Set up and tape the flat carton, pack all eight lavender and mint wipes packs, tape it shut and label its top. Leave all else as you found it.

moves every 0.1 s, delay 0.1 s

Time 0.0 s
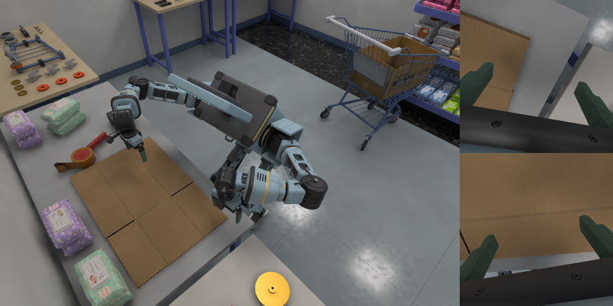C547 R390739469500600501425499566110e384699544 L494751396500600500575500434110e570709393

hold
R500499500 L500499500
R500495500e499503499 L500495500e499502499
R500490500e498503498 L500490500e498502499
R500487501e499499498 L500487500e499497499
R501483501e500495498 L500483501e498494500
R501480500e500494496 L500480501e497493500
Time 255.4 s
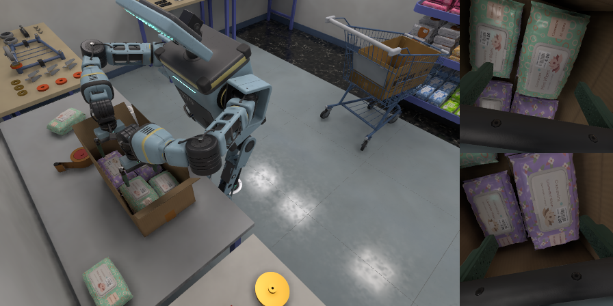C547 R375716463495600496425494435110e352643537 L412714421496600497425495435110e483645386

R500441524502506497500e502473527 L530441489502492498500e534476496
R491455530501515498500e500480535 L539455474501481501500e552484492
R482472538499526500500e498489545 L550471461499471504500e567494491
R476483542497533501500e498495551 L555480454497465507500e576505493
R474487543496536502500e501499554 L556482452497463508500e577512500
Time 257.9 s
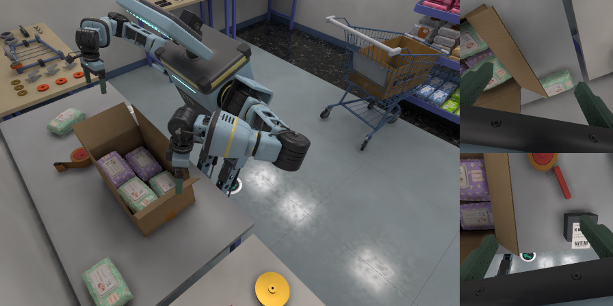C547 R348682518485598488424496565110e360644600 L458682387485598487506488401110e540647386

B497505482
L501500500 B495509471
B493512461
B492514452
B491516445
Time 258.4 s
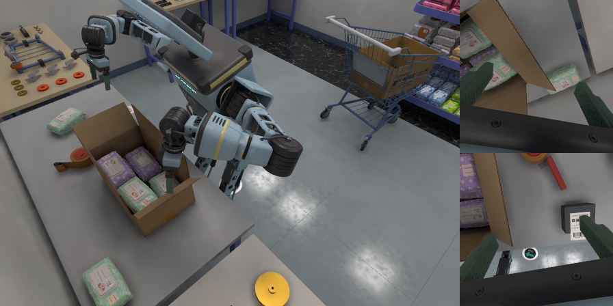C547 R353682530484598489431497572110e377644612 L449682388483598489495488401110e529647377

B490518438
B490520432
B489522427
B489523424
B488523421
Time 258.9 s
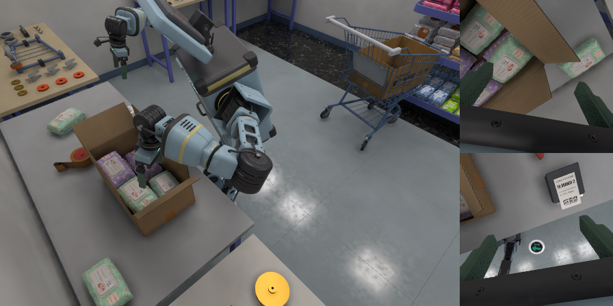C547 R372682555481598493451497587110e417644629 L429682394481598494471488405110e502647363

B488523421
B488523422
B489523424
B489522427
B490520433
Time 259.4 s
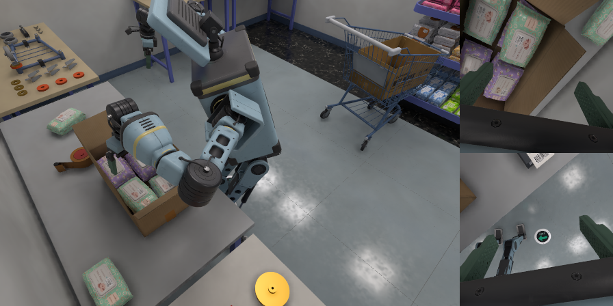C547 R400681579480598499479497598110e465644636 L407682408480598499444488418110e468647356

B490518439
B491516446
B493514453
B494511461
B495508471
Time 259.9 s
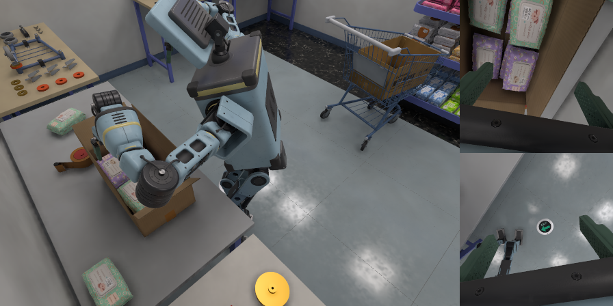C547 R426681589481598504502496600110e497644632 L394682421481598504427488433110e446647357

B497505481
hold
hold
hold
hold
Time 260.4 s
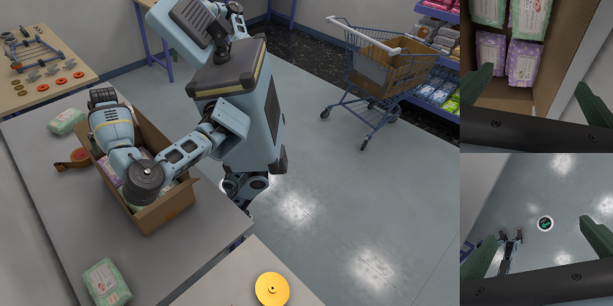C547 R430682591481598504505497600110e502644631 L392682424481598505425488435110e442647358

hold
L498502467500500498500
L495505435499500496500
L494507422499500495500
L494507422499500495500
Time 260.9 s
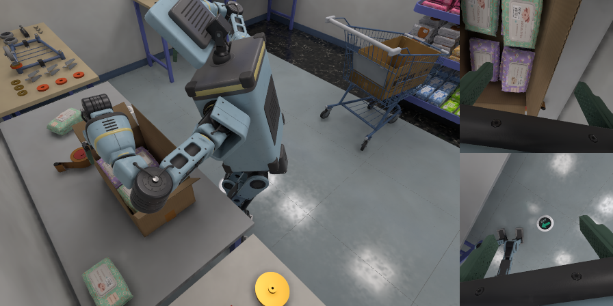C547 R430681591481598504505497600110e502644631 L391683402486599504424492435110e452655351

L494506422498499496500
L494506423498500496500
L494506423498500495500
L494507422498500495500
L494507423498500495500
